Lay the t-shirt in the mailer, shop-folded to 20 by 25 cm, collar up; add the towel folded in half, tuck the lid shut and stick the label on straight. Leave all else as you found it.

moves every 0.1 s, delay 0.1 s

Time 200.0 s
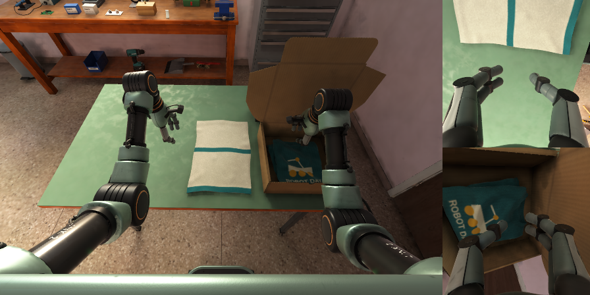C554 R573643368500595531499469595030t500476645i512523647m488523647e573617276 L455642369518598507502507400044t500531646i512470647m488470647e445610288 E500554

hold
hold
hold
hold
hold
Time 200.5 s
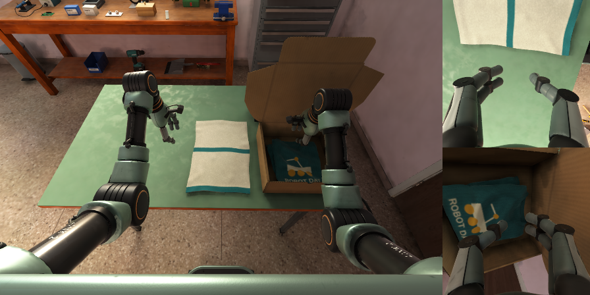C554 R572643369499595531499469595030t500476645i512523647m488523647e572617277 L455642369518598507502507400044t500531646i512470647m488470647e443610289 E500554

hold
hold
R517505503503500495500
R534511507505500489500
R538513507506501488500
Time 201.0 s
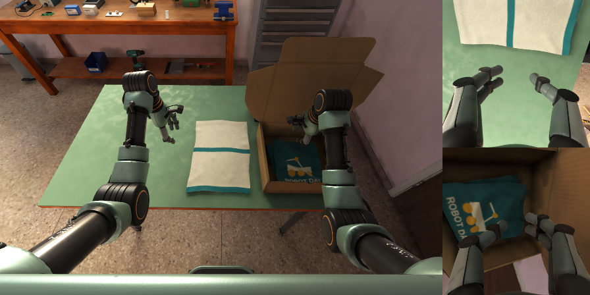C554 R575644370502594533498467594030t500476645i512523647m488523647e573618276 L455642369518598507502507400044t500531646i512470647m488470647e443610289 E500554

R536513507506500489500
R533514506505500490500
R530514506505500490500
R527513505505500491500
R524514503504499492500
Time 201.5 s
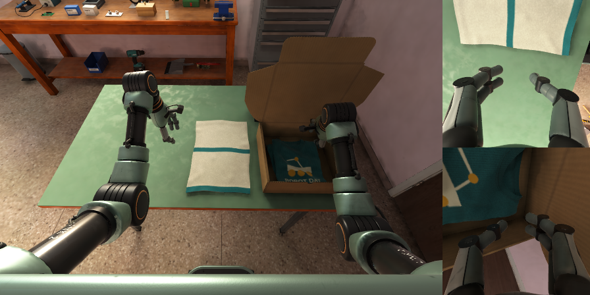C554 R595652374521588542491459591030t500476645i512523647m488523647e579618272 L455642369518598507502507400044t500531646i512470647m488470647e443610289 E500554

R521515502503499494500
R518514502503500495500
R514514502
R510515500501500498500
R507515500
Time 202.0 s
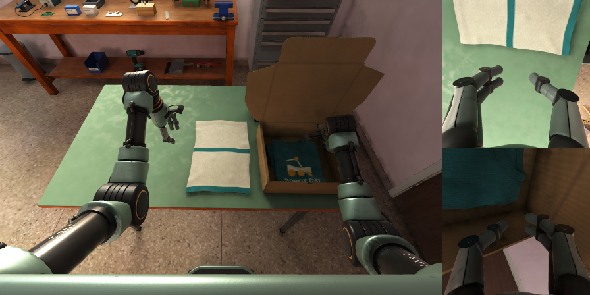C554 R606660376529584546486456589030t500476645i512523647m488523647e582618270 L455642369518598507502507400044t500531646i512470647m488470647e443610289 E500554

R505516499
R503515499
R502514499
R501513499
R500511499
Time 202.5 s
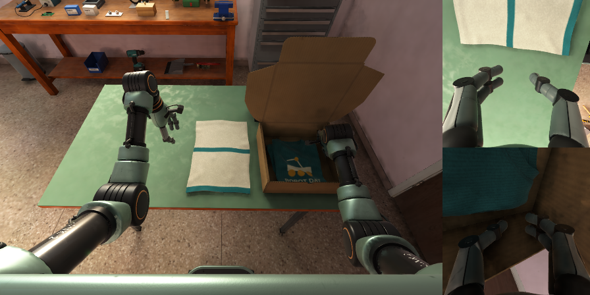C554 R609669377530583547486456589030t500476645i512523647m488523647e582618270 L455642369518598507502507400044t500531646i512470647m488470647e443610289 E500554

R499510499
R499509499
R499506499
R499503499
R498501499
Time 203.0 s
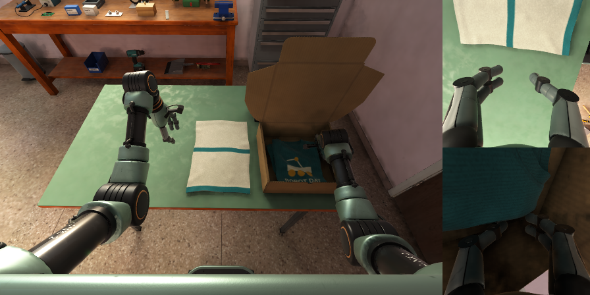C554 R609675376530583546486456589030t500476645i512523647m488523647e581618270 L455642369518598507502507400044t500531646i512470647m488470647e443610289 E500554

R496500499t500499500
R493500499
R492499499
R491499499
R491499499t500498501
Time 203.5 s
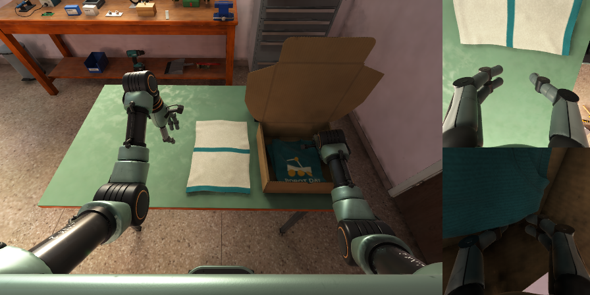C554 R607676377530583547486456589029t500477645i512523647m488523647e579619270 L455642369518598507502507400044t500531646i512470647m488470647e443610289 E500554

R493499499
R495500499t500498501
hold
hold
R502498499
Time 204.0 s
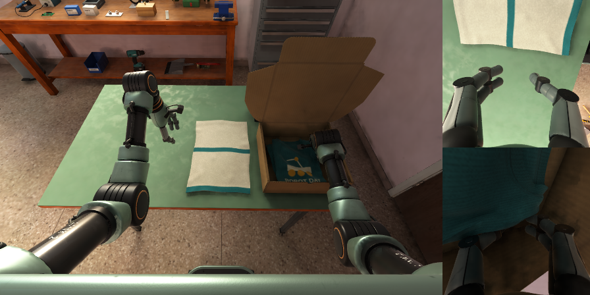C554 R604676377530583547485456588029t500477645i512523647m488523647e578620270 L455642369518598507502507400044t500531646i512470647m488470647e443610289 E500554

R505495499t500497500
R507491499
R506489499t500500499
R503488499t500501500
R501486499
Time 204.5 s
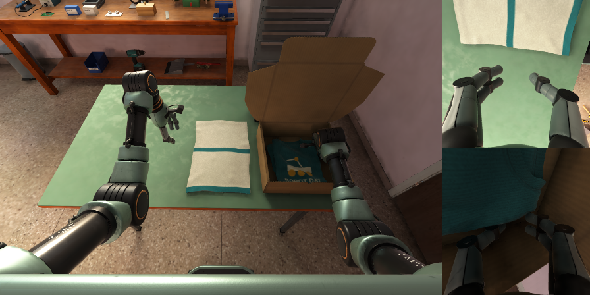C554 R606673377530583547486456589032t500474645i512523647m488523647e580619270 L455642369518598507502507400044t500531646i512470647m488470647e443610289 E500554

R499485499t500501500
R498484500
R498482500
R498482500
R498488500
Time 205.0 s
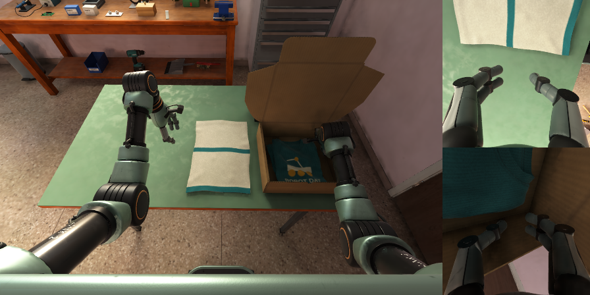C554 R606665377530583547486456588030t500476645i512523647m488523647e581619270 L455642369518598507502507400044t500531646i512470647m488470647e443610289 E500554

hold
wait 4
R499499499
hold
R499498499
R499498499
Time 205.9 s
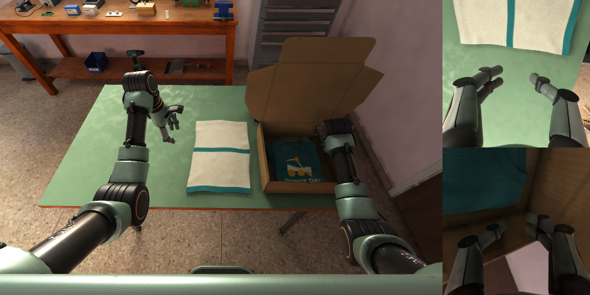C554 R605663377530583547486456588030t500476645i512523647m488523647e581619270 L455642369518598507502507400044t500531646i512470647m488470647e443610289 E500554

hold
R498498499
R491495500500500504500
R482491501501500507500
R478489502501500509500
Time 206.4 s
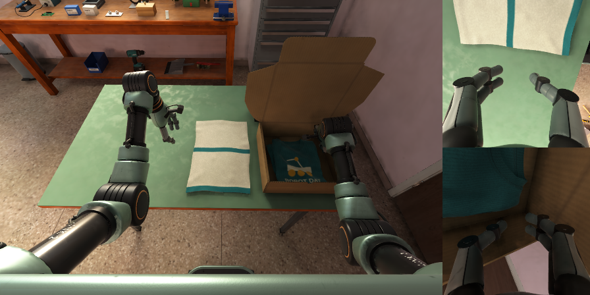C554 R603662377528584546487455589030t500476645i512523647m488523647e580619270 L455642369518598507502507400044t500531646i512470647m488470647e443610289 E500554

R477490501500500509500
R477492502500500509500
R476493502500500510500
R476494501500500509500
R476495501500500509500
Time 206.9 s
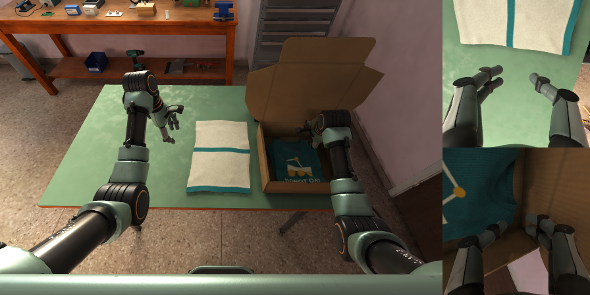C554 R589657379512587547496453588030t500476645i512523647m488523647e578618272 L455642369518598507502507400044t500531646i512470647m488470647e443610289 E500554

R475496501500500510500
R475497501500499510500
R475499501501499510500
R473500502501500510500
R471501502500500511500
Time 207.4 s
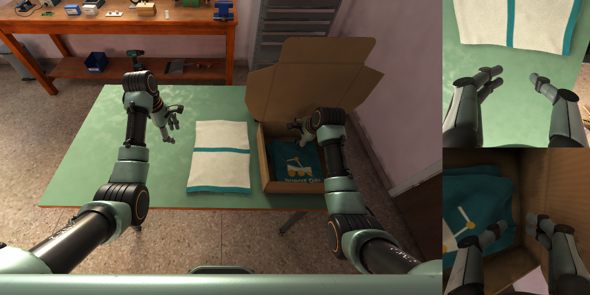C554 R575657380496588548504453588030t500476645i512523647m488523647e575619273 L455642369518598507502507400044t500531646i512470647m488470647e443610289 E500554

R469502502500500512500
R471504501500500512500
R471505501500500511500
R474505501501500510500
R476506500501500509500
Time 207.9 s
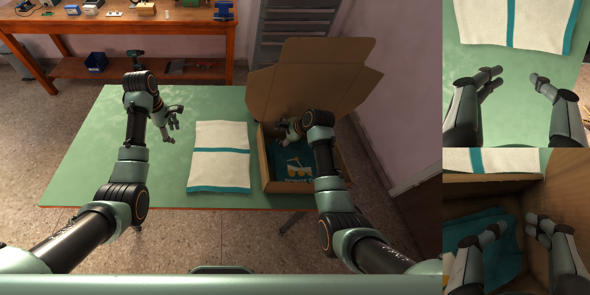C554 R559659381478585548514455588030t500476645i512523647m488523647e569619274 L455642369518598507502507400044t500531646i512470647m488470647e443610289 E500554

R481507500500500507500
R486507500500500504500
R490510500
R494514498
R497516498
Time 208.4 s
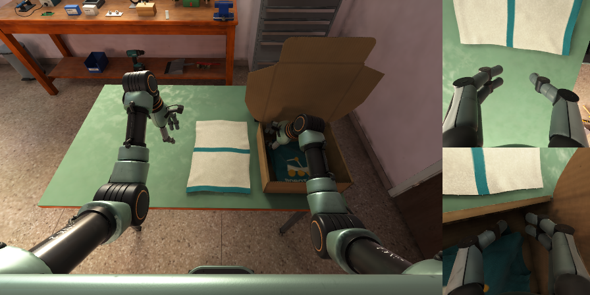C554 R550664382470583548518456588030t500476645i512523647m488523647e566620274 L455642369518598507502507400044t500531646i512470647m488470647e443610289 E500554

R498515499
R499514499
R500511499
R500510499
R499509499
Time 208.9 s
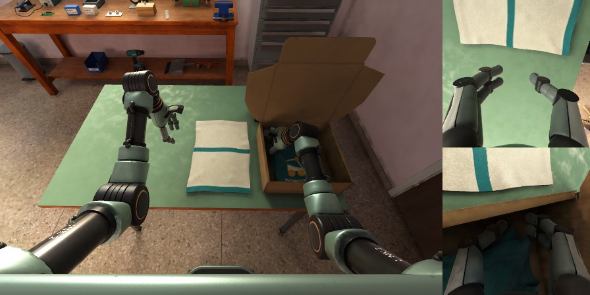C554 R550672382470583548518456588030t500476645i512523647m488523647e565620274 L455642369518598507502507400044t500531646i512470647m488470647e443610289 E500554

R499506499
R500504499
R502501499
R503500499
R505499499
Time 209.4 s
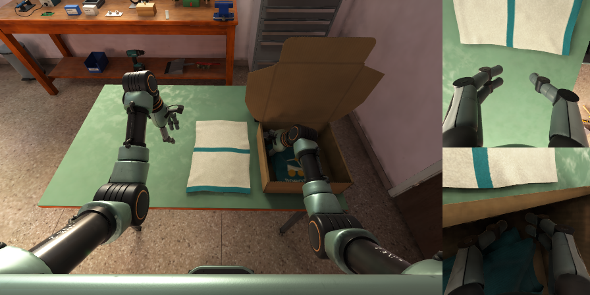C554 R550675382470583548518455588030t500476645i512523647m488523647e565620274 L455642369518598507502507400044t500531646i512470647m488470647e443610289 E500554

R507499499
R508499499
R508499499
R506499499
R504499499
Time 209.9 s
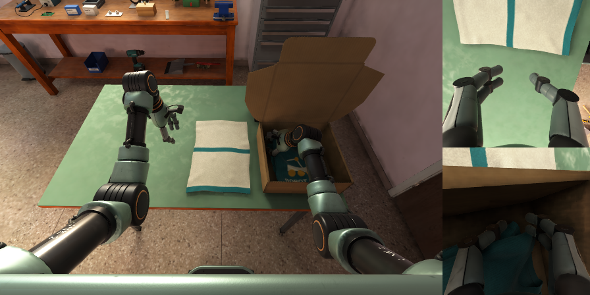C554 R554676382470583548518456588030t500476645i512523647m488523647e567619274 L455642369518598507502507400044t500531646i512470647m488470647e443610289 E500554

hold
hold
R498497499
R496494499t500500501
R494491499
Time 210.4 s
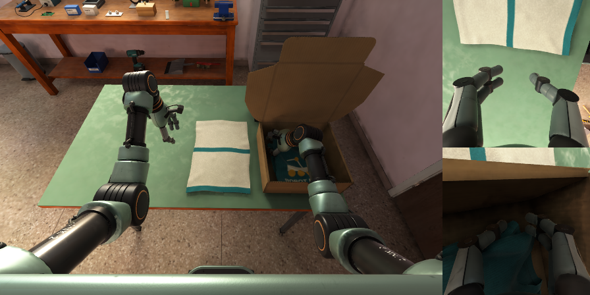C554 R554675382470583548518456588030t500476645i512523647m488523647e567619274 L455642369518598507502507400044t500531646i512470647m488470647e443610289 E500554

R494489499
R496485498
R499482498t500500499
R501477498
R501475497
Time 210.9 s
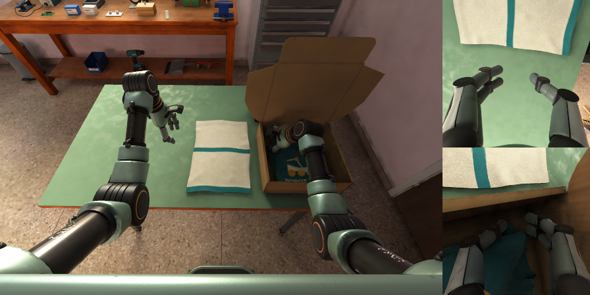C554 R552668382470583548518455588030t500476646i512523647m488523647e566620274 L455642369518598507502507400044t500531646i512470647m488470647e443610289 E500554

R501483497
R500493498
hold
hold
R503489496496498499500
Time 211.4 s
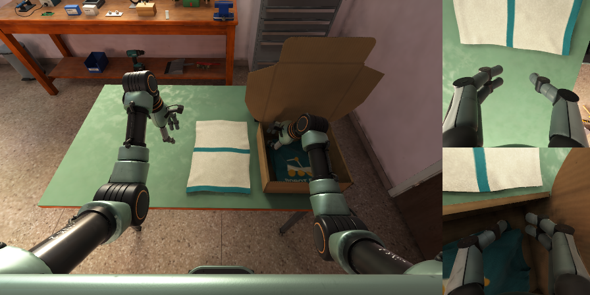C554 R552662381470583548518455588030t500476645i512523647m488523647e567620273 L455642369518598507502507400044t500531646i512470647m488470647e443610289 E500554

R506479492492497497500
R508475490490497495500
R507477490490497495500
R506476491490497496500
R506476490489497496500
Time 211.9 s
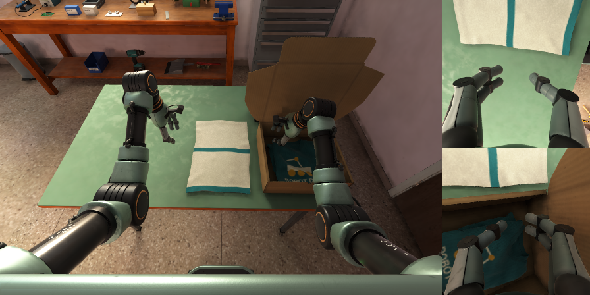C554 R556652377474591534511468594030t500476645i512523647m488523647e568617278 L455642369518598507502507400044t500531646i512470647m488470647e443610289 E500554

R507476490489497495500
R507478491490497495500
R503486494
hold
hold
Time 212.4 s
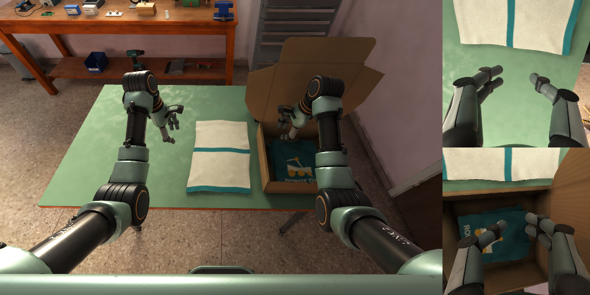C554 R559642372479596518505482598030t500476645i512523647m488523647e569612286 L455642369518598507502507400044t500531646i512470647m488470647e443610289 E500554

hold
R487499500498500500500 L505501500
R475499500497500500500 L510503501t500501500i500499500m500499500
R471499500498499500500 L512503502
R472500499498499500500 L512503502500501499500
R474500499498500500500 L513503501
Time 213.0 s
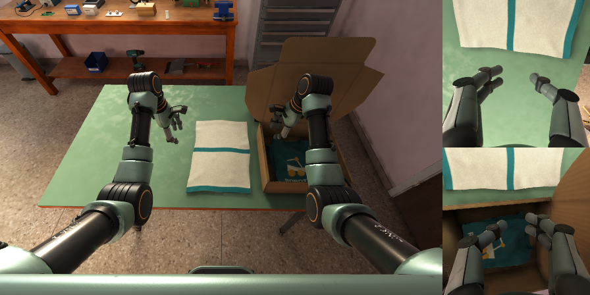C554 R550643373479597515505485599030t500476645i512523647m488523647e562611288 L458643370518598507502507400045t500532646i512469647m488469647e446609289 E500554

R475500499498500500500 L513504501
R477500499498499500500 L512504502
R478500500498499500500 L512503502499500499500t500501500i500499500m500499500
R480500500498500500500 L512503502
R482500499498500500500t500499500i500501500m500501500 L513503501
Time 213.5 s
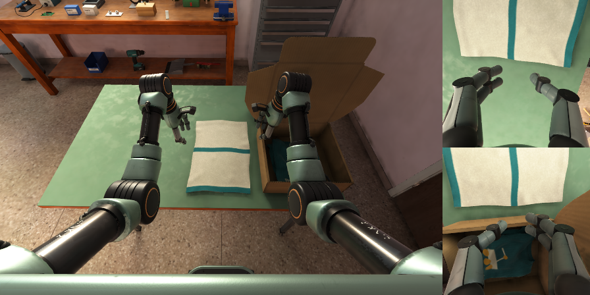C554 R537643373479597511503490599030t500476645i512523647m488523647e552609290 L465646371519598506501506400046t500532646i512469647m488469647e450608291 E500554

R484502499 L513503501
R485503499499500500500t500497500i500503500m500503500 L512503502500501499500t500501500i500499500m500499500
R486505499499500500500 L512503502
R486506500499499500500t500496500i500504500m500504500 L513504501
R487508499t500496500i500504500m500504500 L512504501
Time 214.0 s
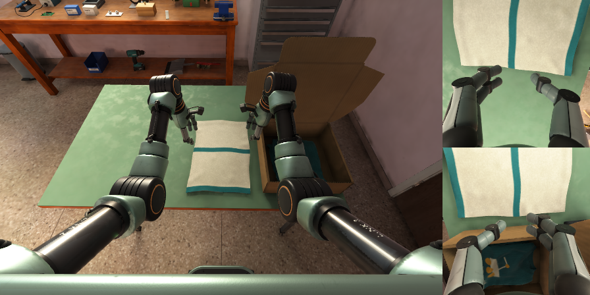C554 R528645373479597508503492600035t500473645i512525647m488525647e546607291 L472648373520598505500505400048t500533646i512468647m488468647e454606292 E500554

R489508499499500500500t500496500i500504500m500504500 L512503502
R490509499t500495500i500506500m500506500 L512503502500501499500
R492509500t500496500 L511503501
R496505499500500500500 L507501500
R499501499
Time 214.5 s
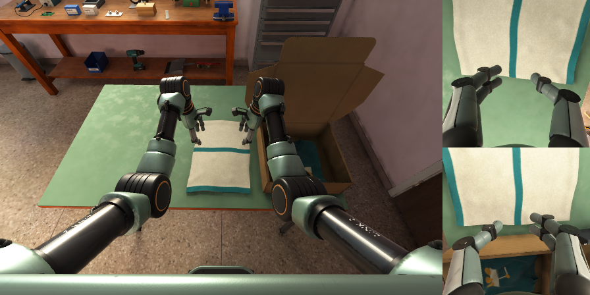C554 R522651373479598506503494600047t500467645i512532647m488531647e543605291 L479651374521598504499505400048t500533646i512468647m488468647e457604293 E500554

hold
hold
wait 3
L499499499
hold
hold
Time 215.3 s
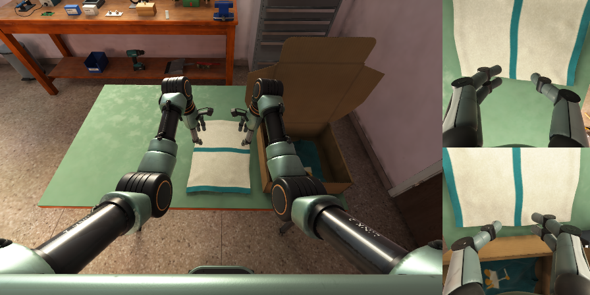C554 R522651373479598506503494600049t500466645i512533647m488533647e542605291 L479651374521598505499505400048t500533646i512468647m488468647e457604293 E500554

hold
R500501498 L500501499
R500507498e501507502 L500508498e499507501
R500515499e501515503 L500516498e499516501
R500522499e502519503 L500522499e499520501
R500524500e502519502 L500524500e499519502
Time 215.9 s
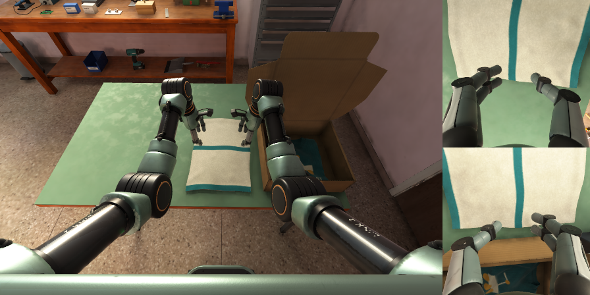C554 R522652373479598506503494600049t500466645i512533647m488533647e543604291 L479652374521598505499505400048t500533646i512468647m488468647e457603293 E500554

R500522499e501519502 L500522499e499519501
R501520498e501519502 L500519498e499519501
R500517498e501518502 L500517498e499518502
R500516498e501518503 L500516498e500518502
R500508499e500513503 L500508499e500513502
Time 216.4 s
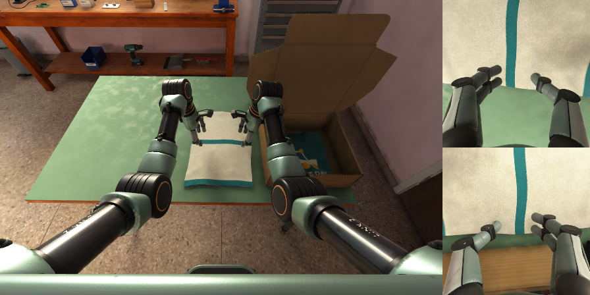C554 R522653373479598506503494600049t500466645i512533647m488533647e543605291 L479653374521598505499505400048t500533646i512468647m488468647e457603293 E500554

hold
hold
hold
hold
R500500499 L500501499
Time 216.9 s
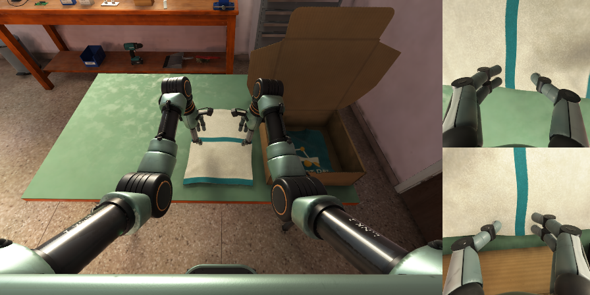C554 R522651373479598506503494600049t500466645i512533647m488533647e543605291 L479651374521598505499505400048t500533646i512468647m488468647e457604293 E500554

R500504499 L500504500
R500507499 L499507500
R500509499 L499508499
R500509499 L500509499
R500509499 L500509500
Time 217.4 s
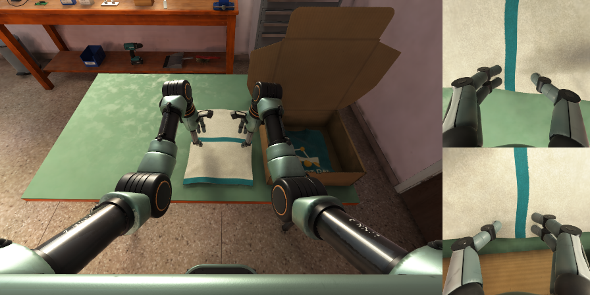C554 R522655373479598506503494600049t500466645i512533647m488533647e543606291 L479655375521598505499505400048t500533646i512468647m488468647e457604293 E500554

R500509499 L500508500
R500507499 L500506499
R500504499 L500504499
R500503498 L500504499
R500503498 L500503499
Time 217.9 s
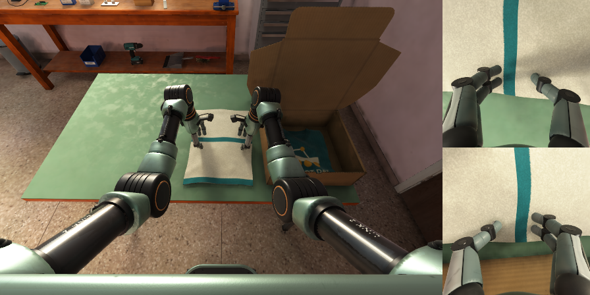C554 R522659374479598506503494600049t500466645i512533647m488533647e543606291 L479659375521598504499505400048t500533646i512468647m488468647e457604293 E500554

R500503499 L500502498
R500503499 L499503498
hold
Lt500501500
Rt500499501
Ri500499500 Lt500499500i500501500
Rt500506499i500495499m500495499 Lm500501500
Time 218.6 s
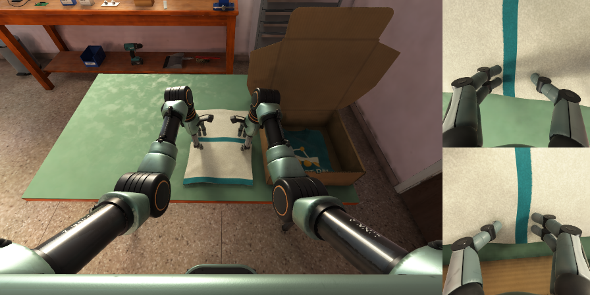C554 R522660374479598506503494600050t500466645i512533647m488533647e543606291 L479660375521598505499505400048t500533645i512468647m488467647e456604294 E500554

Rt500513497i500490498m500490498 Lt500495499i500504499m500504499
Rt500517496i500487497m500486497 Lt500492499i500507499m500507499
Rt500517496i500487497m500486497 L500502499t500488497i500509498m500510498
Rt500509499i500492499m500490499 Lt500483495i500513497m500514497
Rt500503500m500495500 Lt500485496i500512497m500513497
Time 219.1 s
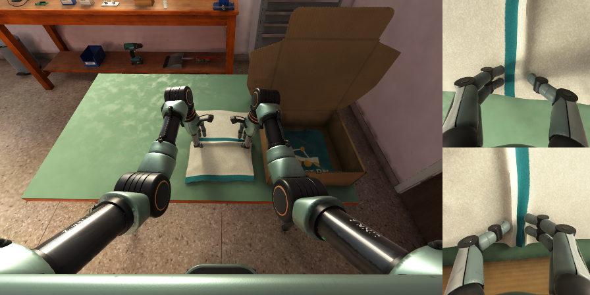C554 R522660374479598506503494600020t500483642i512519644m488520644e543606291 L479660375521598505499505400033t500524644i512475646m488473646e456604293 E500554

Rt500497502i500501501m500500501 Lt500492499i500508499m500509499
Rt500491503i500506502m500506502 Lt500499502i500503501m500504501
Rt500488503i500509502m500508502 Lt500503503
Rt500489503i500508502m500509503 Li500499501m500500501
Rt500490502m500509502 Li500499501m500500501
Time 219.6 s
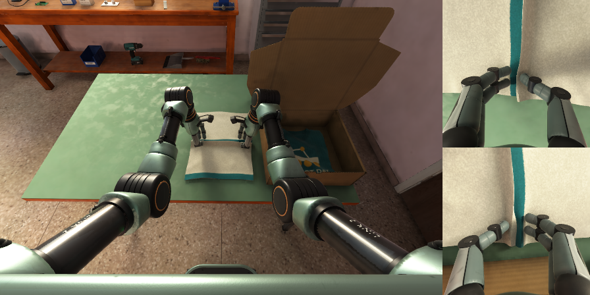C554 R522660374479598506503494600028t500478644i512523646m488522645e543606291 L479660375521598505499505400015t500515643i512484645m488483645e456604293 E500554

Rt500494502i500500501m500505502 Lt500502501
Rt500497501i500499500m500502501 Lt500504501i500497501m500498501
Rt500504499i500496499m500496499 Lt500507502i500495501m500495502
Rt500510498i500493498m500492498 Lt500509502i500493501m500493502
Rt500512497i500492498m500490498 Lt500508502i500494501m500493502
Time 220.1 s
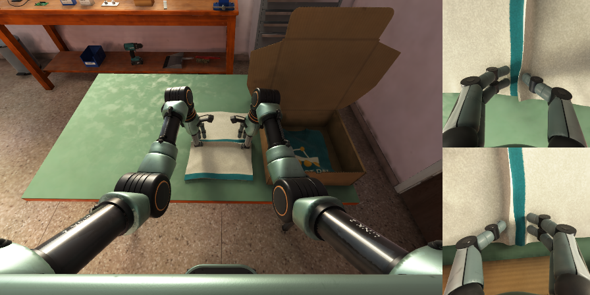C554 R522660374479598506503494600033t500475645i512524646m488525646e543606291 L479660375521598505499505400021t500519644i512481646m488482645e456604293 E500554

Lt500507501m500492501
Rt500504500i500497500m500496500 Lt500506501m500492501
Rt500500501 Lt500506501m500493501
Rt500498502i500500501 Lt500502501i500501500m500497501
Rt500497501i500501501m500501501 Lt500494499i500505499m500504500
Rt500494502i500503501m500503501 Lt500487496i500510497m500510498
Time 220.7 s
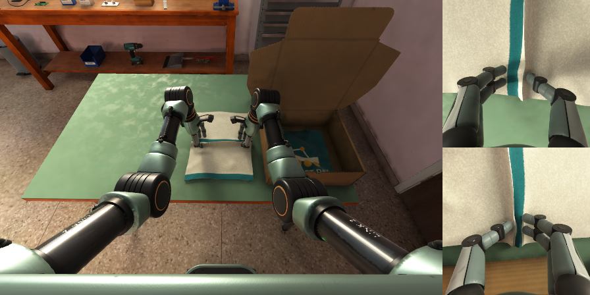C554 R522660374479598507503494600016t500485643i512518645m488517645e543606291 L479660375521598505499505400033t500526645i512476647m488475646e456604293 E500554

Rt500493502i500505501m500505502 Lt500481493i500514495m500515496
Rt500493502m500505502 Lt500486495i500510497m500512497
Rt500493502m500506502 Lt500495499i500504499m500505499
Rt500497501i500500501m500503501 Lt500501502i500500501m500501501
Rt500499501m500502501 Lt500504503i500498502m500499502
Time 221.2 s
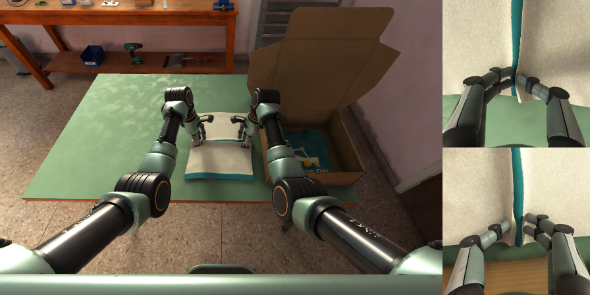C554 R522660374479598506503494600026t500478645i512522646m488520646e543606291 L479660375521598505499505400006t500510641i512488643m488486644e456604293 E500554

Rt500504499i500497499m500498500 Lt500508503i500495502m500496502
Rt500508498i500494498m500494499 Lt500510503i500493502m500493502
Ri500493498 Lt500509503i500493502m500493502
Rt500505499i500496499 Lt500508502m500492502
Rt500503500i500497500m500496500 Lt500504502i500499501m500496502
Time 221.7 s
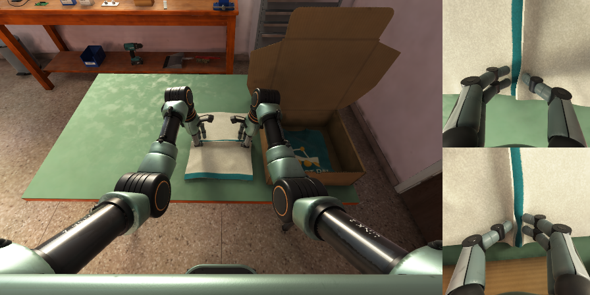C554 R522660374479598507503494600014t500485643i512517645m488516645e543606291 L479660375521598505499505400019t500518644i512481646m488483645e456604293 E500554

Rt500502500i500498500 Lt500497500i500504499m500501501
Rt500500501i500499500m500498500 Lt500491498i500509498m500506499
Lt500486495i500512496m500510497
Rt500501500i500499500m500498500 Lt500486494i500512496m500512496
Lt500490496
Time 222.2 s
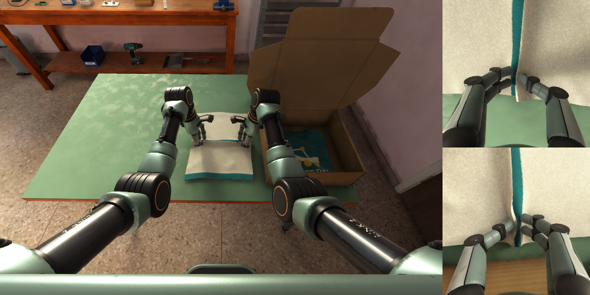C554 R522660374479598507503494600011t500486644i512515645m488515645e543606291 L479660375521598505499505400006t500511642i512489644m488487644e456604293 E500554

Rt500503499i500497500m500496500 Lt500492497i500507498m500509498
Rt500509497i500493498m500492498 Lt500492497
Rt500516493i500487495m500486495 Lt500488495i500509497m500511497
Rt500523487i500482492m500480491 Lt500482491i500514494m500516494
Rt500523487i500482492m500480491 Lt500480489i500516493m500517492
